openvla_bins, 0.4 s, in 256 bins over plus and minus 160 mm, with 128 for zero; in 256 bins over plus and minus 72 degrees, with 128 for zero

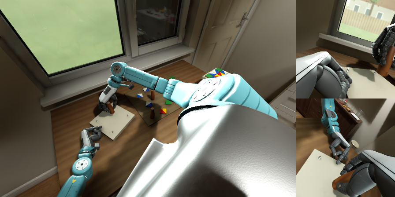R -203 53 642, 1 69 72, -78 46 -43, 19, tips 15 31 124, 21 64 125, 4 66 125. L -262 160 638, 37 -27 89, 86 46 -21, 0, tips 21 -44 80, 17 -47 124, 6 -43 74. Base. Head -57 47. Camera 1383, 0 -69 -73

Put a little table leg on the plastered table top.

70 150 118 128 97 95 11 128 129 128 128 128 127 128 128 128 128 128 128 128 128 128 0 128 128 128 128 128 128 128 128 128 128 128 128 128 128
